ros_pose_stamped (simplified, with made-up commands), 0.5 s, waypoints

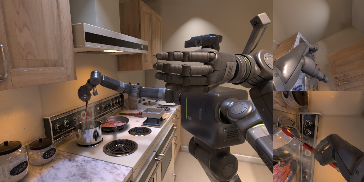R 580 -541 328, -16 -69 -70, 99 -10 -12, 5, tips 16 33 123, 21 54 125, 4 53 123, -13 50 120, -27 50 108. L 395 371 578, 83 -53 17, -55 -83 11, 96, tips 15 12 123, 21 -106 124, 4 -106 125, -13 -107 122, -28 -104 102. Base. Camera 550 687 567, -26 -95 -16, -96 27 -4
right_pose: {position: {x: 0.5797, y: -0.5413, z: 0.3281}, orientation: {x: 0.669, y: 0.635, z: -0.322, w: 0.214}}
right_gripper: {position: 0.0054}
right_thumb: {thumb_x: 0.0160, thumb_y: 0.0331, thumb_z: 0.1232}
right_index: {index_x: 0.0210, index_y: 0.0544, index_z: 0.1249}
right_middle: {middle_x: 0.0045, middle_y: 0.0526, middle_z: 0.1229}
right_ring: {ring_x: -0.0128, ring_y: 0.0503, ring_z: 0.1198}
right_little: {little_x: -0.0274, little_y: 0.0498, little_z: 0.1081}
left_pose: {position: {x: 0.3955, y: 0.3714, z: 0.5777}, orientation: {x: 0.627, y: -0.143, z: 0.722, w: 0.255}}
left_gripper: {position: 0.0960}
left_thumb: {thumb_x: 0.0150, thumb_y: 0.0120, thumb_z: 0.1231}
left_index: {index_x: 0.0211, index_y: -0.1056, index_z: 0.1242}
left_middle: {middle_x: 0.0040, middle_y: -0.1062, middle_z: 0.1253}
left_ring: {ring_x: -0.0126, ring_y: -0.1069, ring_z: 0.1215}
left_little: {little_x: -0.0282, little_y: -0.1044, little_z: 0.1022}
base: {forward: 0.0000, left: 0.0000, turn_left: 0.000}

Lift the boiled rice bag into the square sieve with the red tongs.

right_pose: {position: {x: 0.5798, y: -0.5411, z: 0.3284}, orientation: {x: 0.669, y: 0.635, z: -0.321, w: 0.214}}
right_gripper: {position: 0.0000}
right_thumb: {thumb_x: 0.0158, thumb_y: 0.0752, thumb_z: 0.0992}
right_index: {index_x: 0.0189, index_y: 0.0286, index_z: 0.1100}
right_middle: {middle_x: 0.0051, middle_y: 0.0367, middle_z: 0.1129}
right_ring: {ring_x: -0.0115, ring_y: 0.0437, ring_z: 0.1163}
right_little: {little_x: -0.0275, little_y: 0.0498, little_z: 0.1081}
left_pose: {position: {x: 0.3955, y: 0.3715, z: 0.5777}, orientation: {x: 0.627, y: -0.143, z: 0.722, w: 0.256}}
base: {forward: -0.0001, left: 0.0000, turn_left: 0.000}
